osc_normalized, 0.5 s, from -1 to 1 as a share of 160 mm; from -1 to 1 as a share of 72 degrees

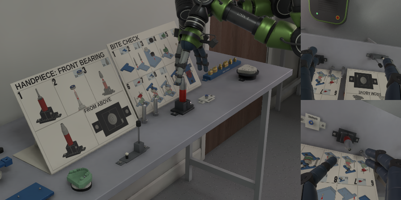R 456 145 185, 1 15 -99, -41 90 13, 56, tips 0 -37 145, 12 36 147, -12 36 147. L 278 337 251, 0 0 -100, -8 100 0, 126, tips 0 75 145, 12 -74 147, -12 -74 147. Base. Camera -582 1528 817, 60 -69 -41, -76 -65 -1

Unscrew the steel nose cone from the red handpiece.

[-0.013, 0.007, -0.338, -0.044, 0.021, 0.000, 0.49, 0.000, 0.051, -0.013, 0.000, -0.034, -0.006, 0.000, -0.034, -0.006, 0.000, 0.000, 0.000, 0.000, 0.000, 0.000, -1.00, 0.000, 0.000, 0.000, 0.000, 0.000, 0.000, 0.000, 0.000, 0.000, 0.000, 0.000, 0.000]
